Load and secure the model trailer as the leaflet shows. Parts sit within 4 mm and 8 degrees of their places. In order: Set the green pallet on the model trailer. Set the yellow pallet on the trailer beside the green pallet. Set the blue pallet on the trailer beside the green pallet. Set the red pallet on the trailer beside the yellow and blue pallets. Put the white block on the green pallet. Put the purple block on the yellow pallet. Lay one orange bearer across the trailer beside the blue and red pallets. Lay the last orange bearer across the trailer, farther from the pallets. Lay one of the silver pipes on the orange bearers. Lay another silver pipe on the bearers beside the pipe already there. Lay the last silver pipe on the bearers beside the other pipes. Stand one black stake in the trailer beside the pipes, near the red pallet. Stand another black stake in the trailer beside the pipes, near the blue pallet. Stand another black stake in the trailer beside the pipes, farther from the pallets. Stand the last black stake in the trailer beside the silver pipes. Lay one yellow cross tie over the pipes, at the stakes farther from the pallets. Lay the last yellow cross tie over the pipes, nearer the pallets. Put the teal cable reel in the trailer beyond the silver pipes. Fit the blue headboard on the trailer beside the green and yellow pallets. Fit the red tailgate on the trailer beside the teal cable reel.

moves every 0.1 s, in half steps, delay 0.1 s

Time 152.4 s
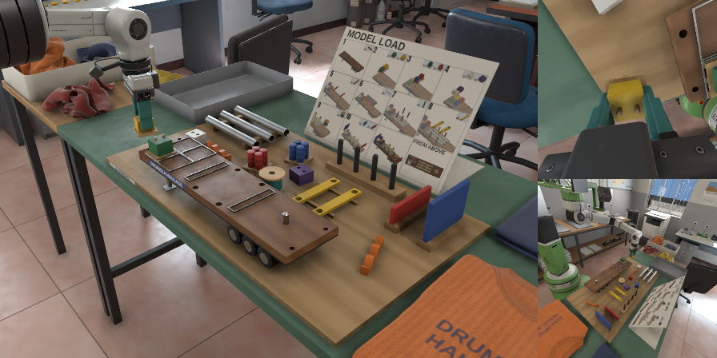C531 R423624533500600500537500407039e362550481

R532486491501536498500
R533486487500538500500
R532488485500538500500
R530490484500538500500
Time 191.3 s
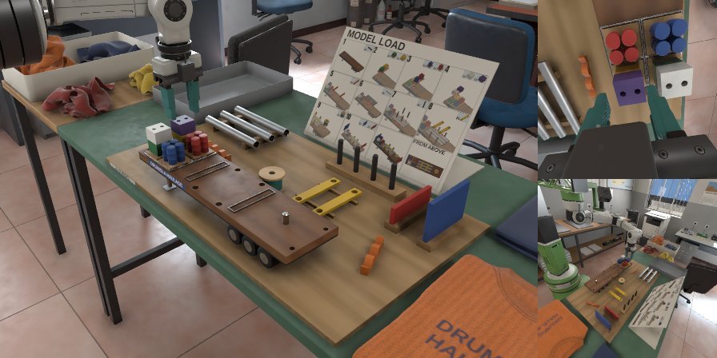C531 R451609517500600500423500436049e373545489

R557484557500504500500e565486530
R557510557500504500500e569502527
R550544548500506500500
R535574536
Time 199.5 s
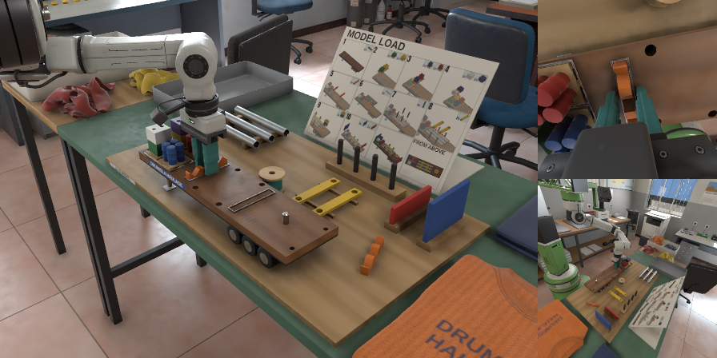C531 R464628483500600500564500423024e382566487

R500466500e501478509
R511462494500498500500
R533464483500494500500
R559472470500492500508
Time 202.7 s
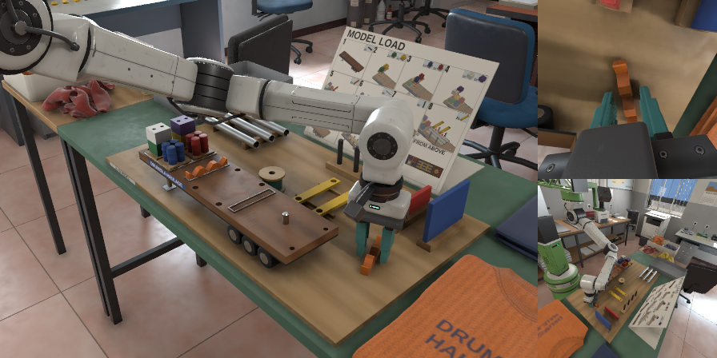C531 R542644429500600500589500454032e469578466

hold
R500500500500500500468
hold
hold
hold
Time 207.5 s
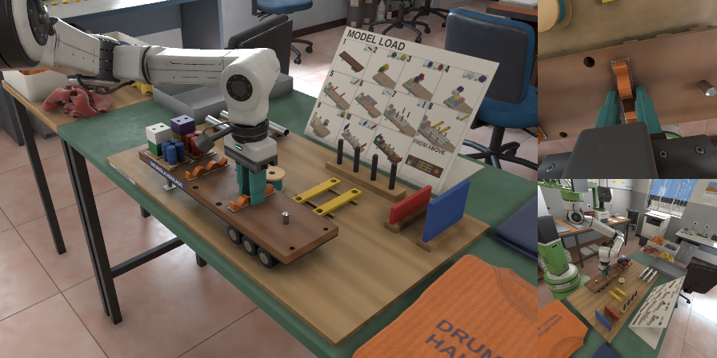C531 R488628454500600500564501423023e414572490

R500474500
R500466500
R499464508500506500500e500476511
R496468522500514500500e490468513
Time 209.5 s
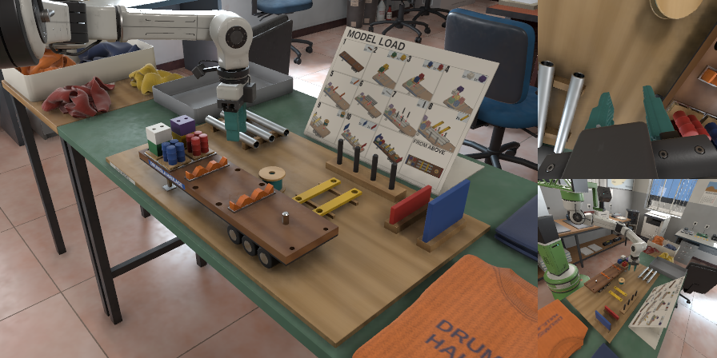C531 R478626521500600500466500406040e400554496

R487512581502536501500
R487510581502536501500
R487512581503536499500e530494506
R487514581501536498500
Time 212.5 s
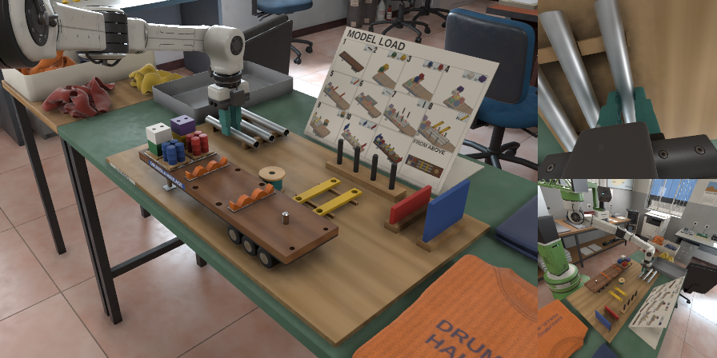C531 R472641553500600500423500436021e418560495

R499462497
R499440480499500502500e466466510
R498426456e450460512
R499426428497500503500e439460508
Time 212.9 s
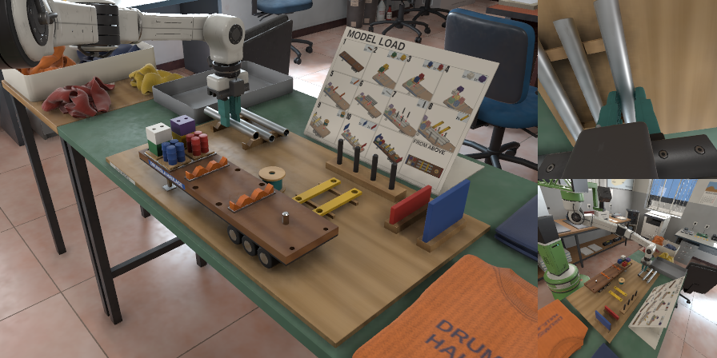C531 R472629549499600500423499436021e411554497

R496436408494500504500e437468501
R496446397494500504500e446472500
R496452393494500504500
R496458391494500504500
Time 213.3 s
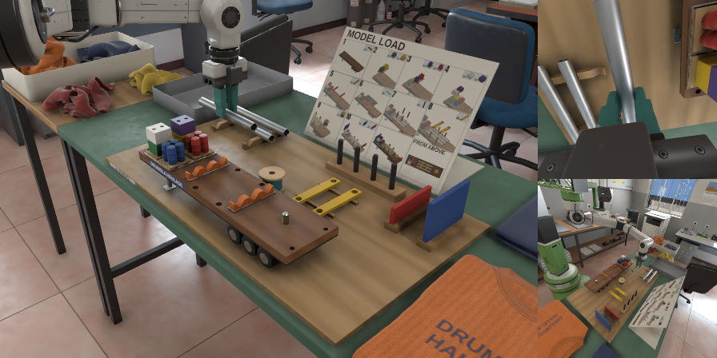C531 R471618529497600498423496436021e399547497

R497460389494500504500
R497462389496500505500e479482498
R498464387496500505500e489480500
R496468386494500504500e492490499
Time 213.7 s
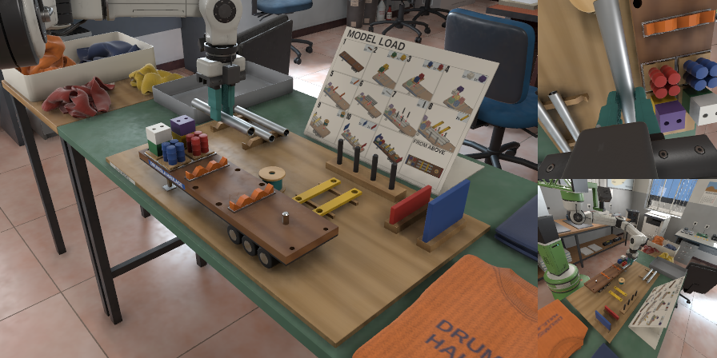C531 R471610505494600495424492436021e393544496

R497474384494500504500e500496500
R497482384494500504500e508500501
R497494384495500507500e518508503
R498514387496500505500e523518503
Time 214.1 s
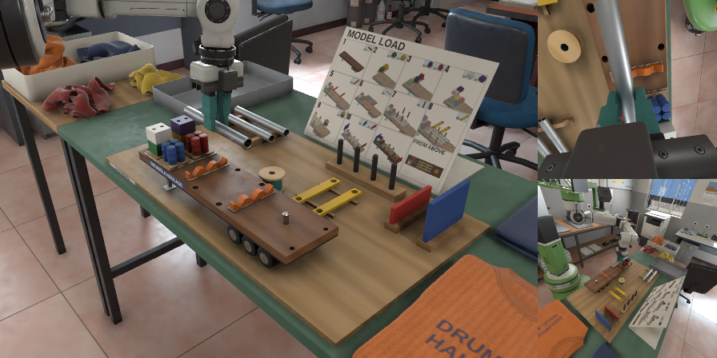C531 R470606481490599492424488436021e394544496

R499534396494500504500
R499552422
R500560451497500503500
R499554476
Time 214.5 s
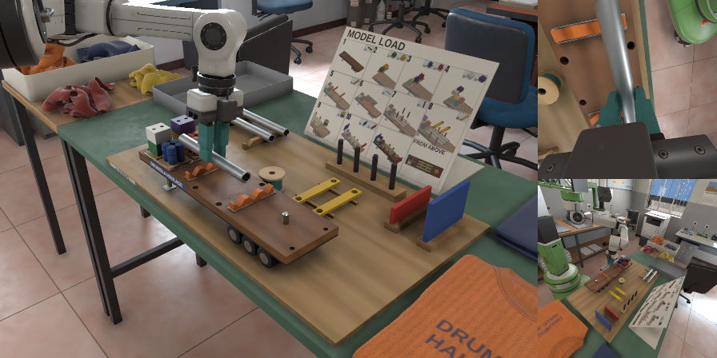C531 R469616464488599490424484437021e399552496

R499538491497500501500
R499518497
R501506498
hold
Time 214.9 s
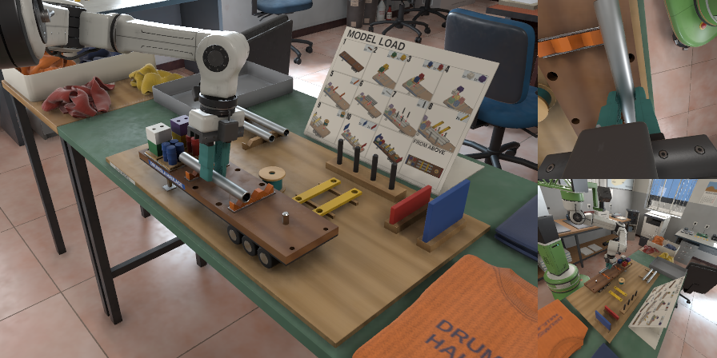C531 R469622463487599489425483437021e399555495

hold
hold
R502506501
R502516501502500501500
R500518500
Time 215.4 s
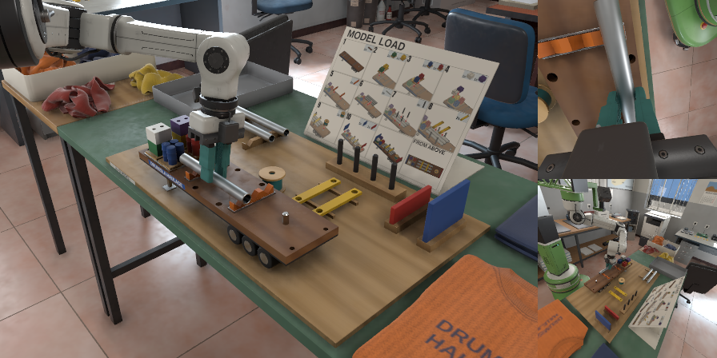C531 R470624463487599489425483437021e399556495

R500514500
hold
hold
hold
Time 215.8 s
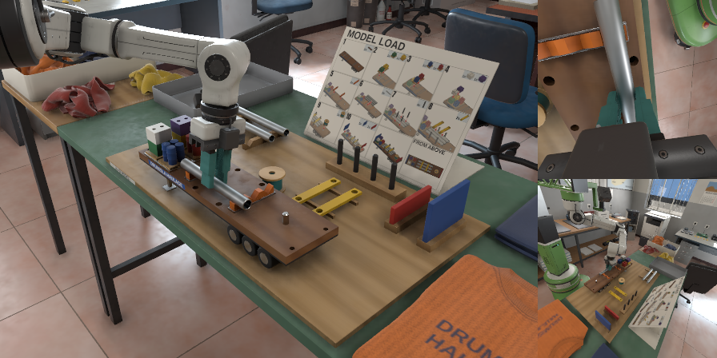C531 R470626463487599489424483437021e399557495

R500500500500500500511
hold
hold
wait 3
R500490500
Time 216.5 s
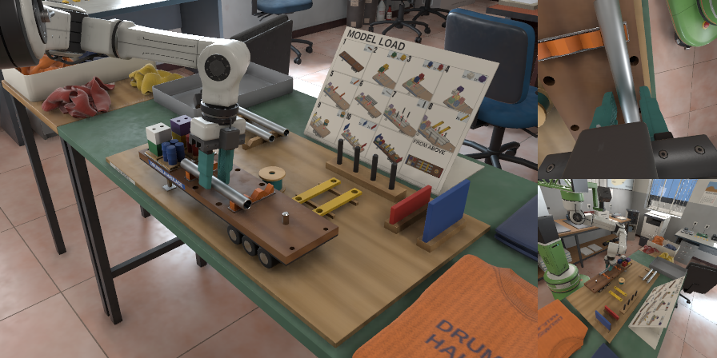C531 R470626463487599489425483437032e399557495

R500474500
R501464513e497472507
R503464536503500497500
R509474564504500495508
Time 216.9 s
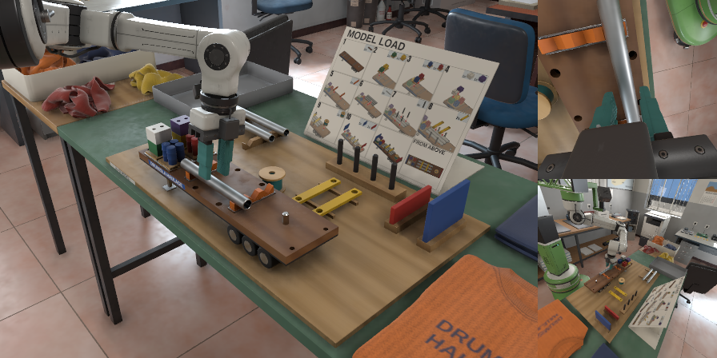C531 R470619467488599490424484436032e398553496

R512486589505500493500
R513500607506500491500
R514506611508500490500e487488499
R514510611508500490500e496490500
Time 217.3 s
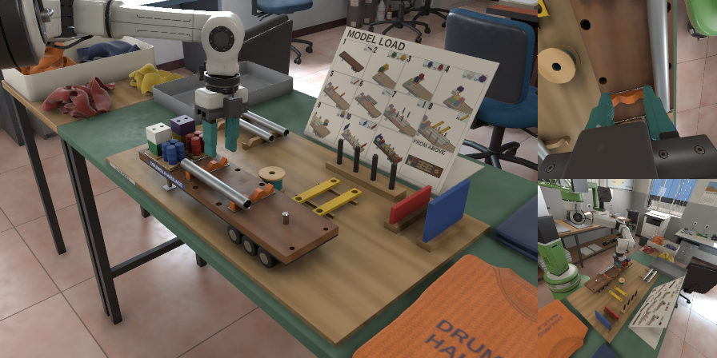C531 R473618488493600494424491436040e395550496

R513512613508500490500
R513512613508500490500
R514512611510500491500
R514512611509500493500e520502504
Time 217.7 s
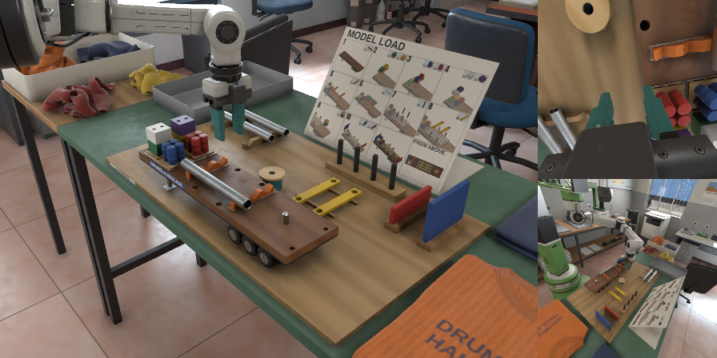C531 R476621512500600499423499436040e396550496

R516512612507500492500e526502504
R516512612508500490500e531508504
R516514610508500490500e535508503
R516516610508500490500
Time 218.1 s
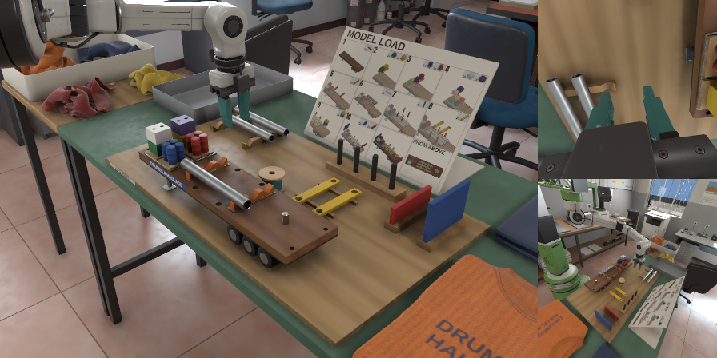C531 R478624535505600504424507436040e403551497

R516518610510500491500
R512524600509500493500
R512528584507500492500
R510530562507500494500
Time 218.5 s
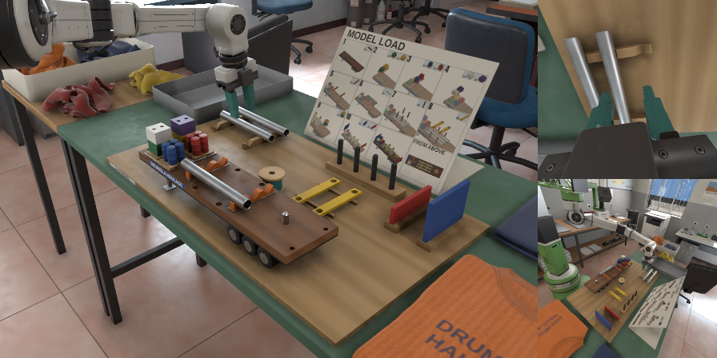C531 R481628557511599509424514436040e415555496

R507530537506500496500
R505522515
R500512504
hold
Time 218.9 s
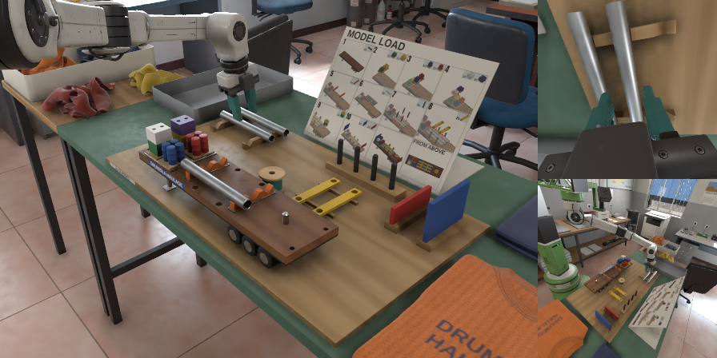C531 R482633562513599511424517437040e420558496

R500500500
hold
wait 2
R501514498
R501530498
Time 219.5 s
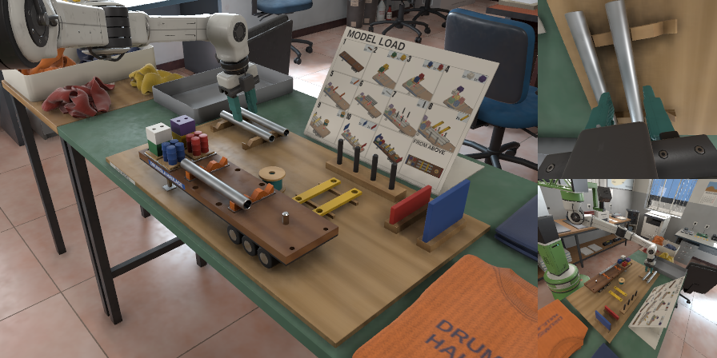C531 R482634562513598511424517437040e420558495

R501538498
R500534500
R500520500
hold
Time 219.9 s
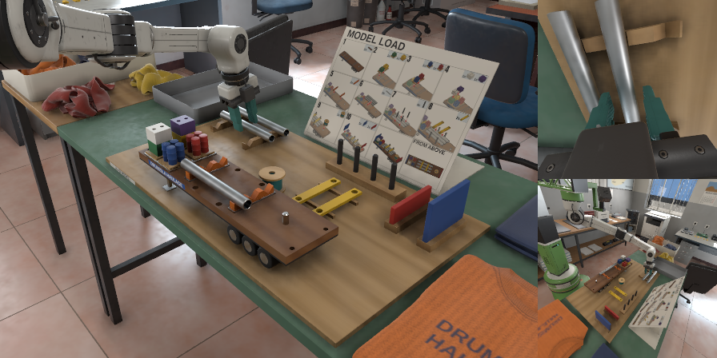C531 R482641562513599511424517437040e423562494

hold
R500498500500500500460
hold
hold
hold
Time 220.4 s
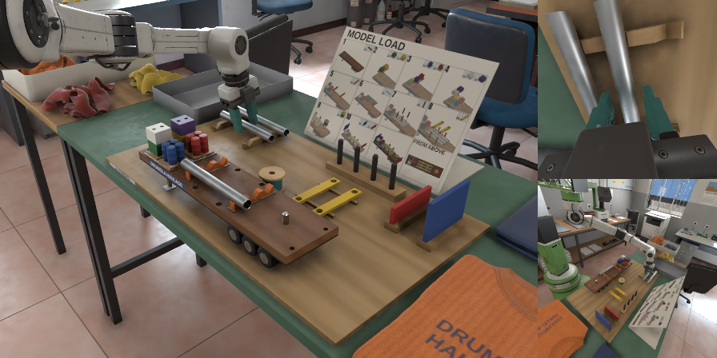C531 R482641562513599511424517437031e423562494

R500500500
hold
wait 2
R500496500
R500482500
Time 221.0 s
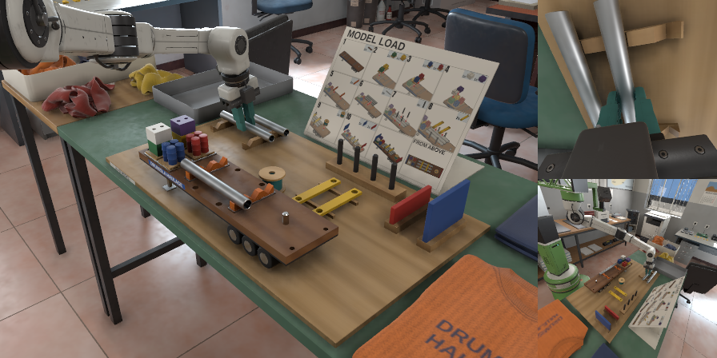C531 R482641562513599511424517437021e423562494

R499464497e482476508
R499446480
R498438456497500501500
R494442429497500503500
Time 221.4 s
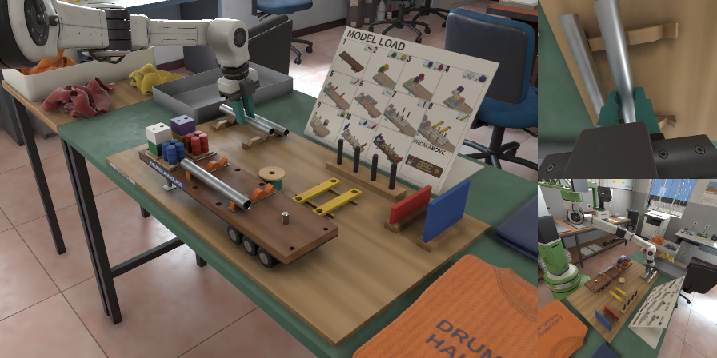C531 R482632559513598511424517437021e415556496

R491448408496500505500
R492456396494500504500e438470503
R493460394494500504500e450472501
R491466393493500506500e456478497
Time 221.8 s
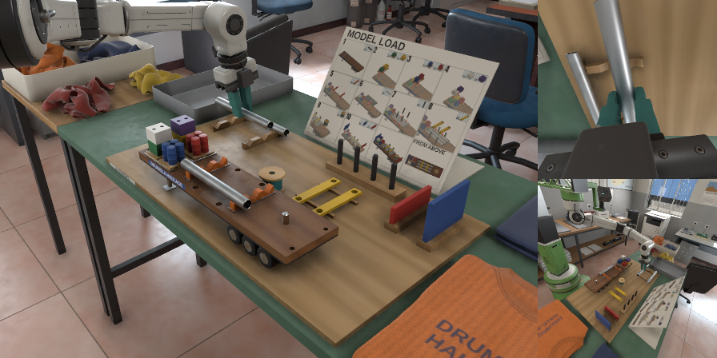C531 R481622540511599509424514436021e401550497

R494468392
R494470392496500505500
R494470392496500505500
R493472389494500504500e487484499
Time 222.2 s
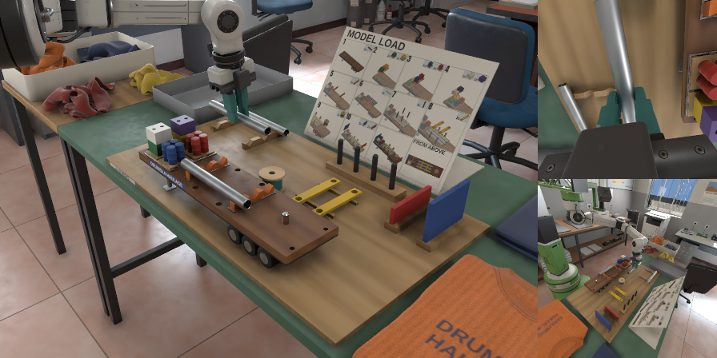C531 R479616517507599507424510436021e394547496

R493474389494500504500e491482501
R493478389496500505500
R493486387496500505500
R495496388496502505500
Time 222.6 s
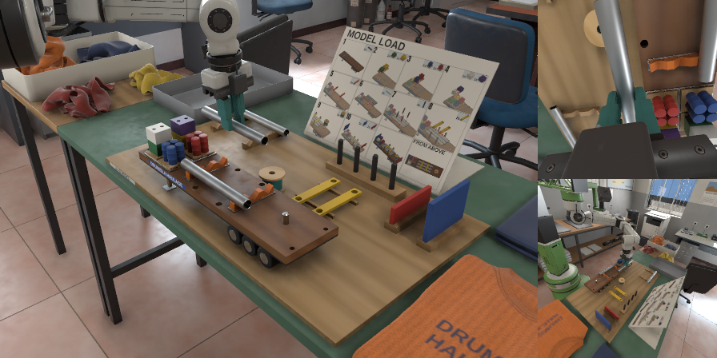C531 R478611494505600504424506436021e393545496

R494508392496502505500
R496526408494500504500e525520501
R496542429
R497546458497500503500
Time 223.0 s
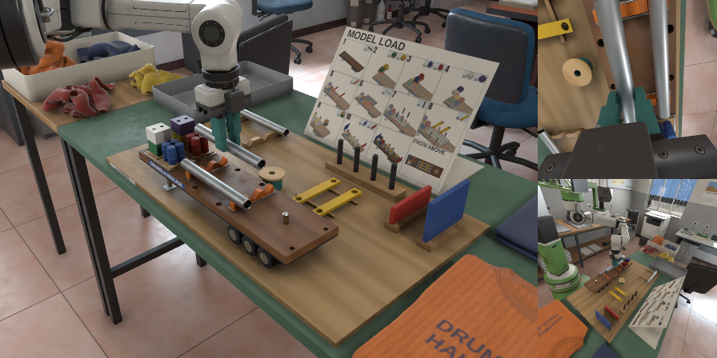C531 R476614473502600501423502436021e397549496

R499538480
R500524496499500502500
R501512498
hold
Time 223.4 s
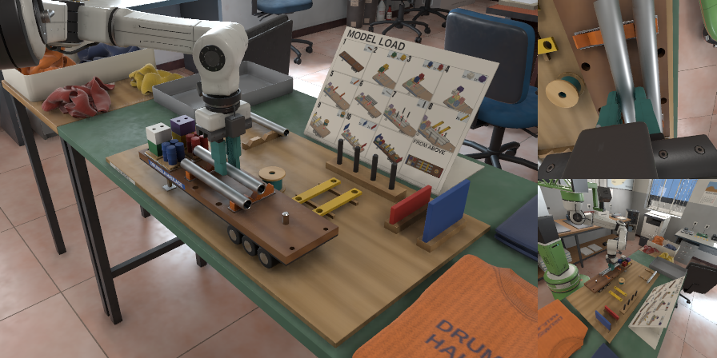C531 R476622469500600500423500436021e399553496

R500500500
hold
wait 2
R500506500
R502516501
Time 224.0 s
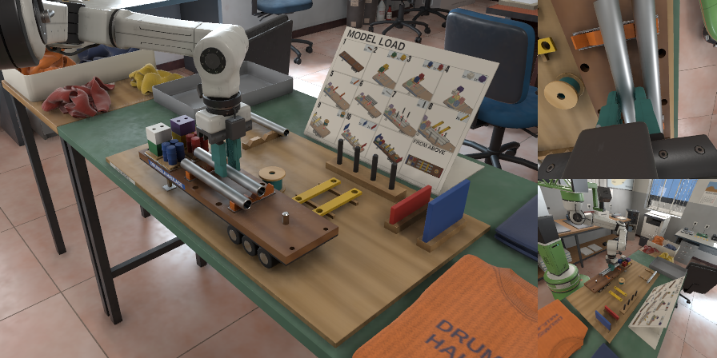C531 R476622469500600500423500436021e399554495

R503518499
R501514498
hold
hold
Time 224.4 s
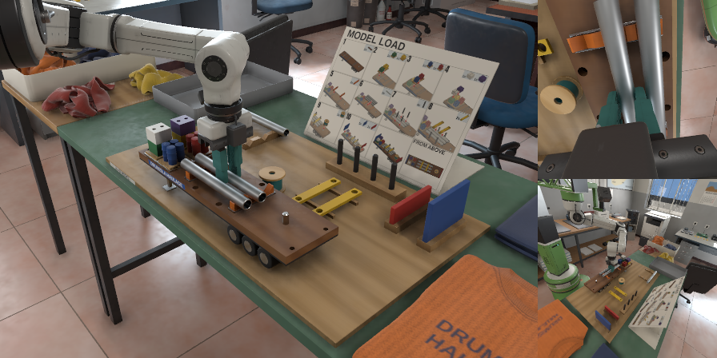C531 R476626469500600500423500436021e399556495

hold
R500500500500500500510
R500500500500500500505
hold
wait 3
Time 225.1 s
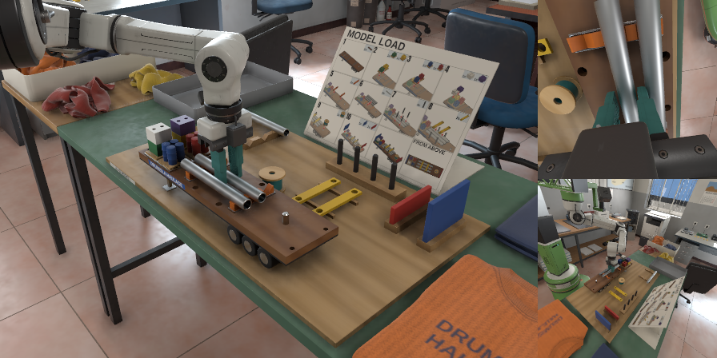C531 R476626469500600500423500436026e399556495

R498488499
R498468499
R500450504501500498500
R503440514504500495500
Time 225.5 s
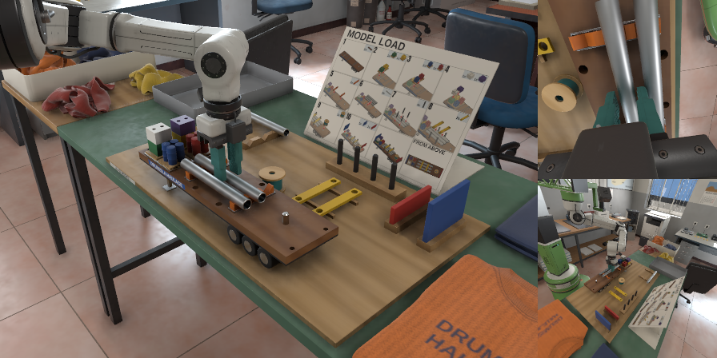C531 R476621469500600500423500436026e398553496

R506452535505500493514
R508476555505500493500e480476501
R514498579507500494500
R515510597507500492500
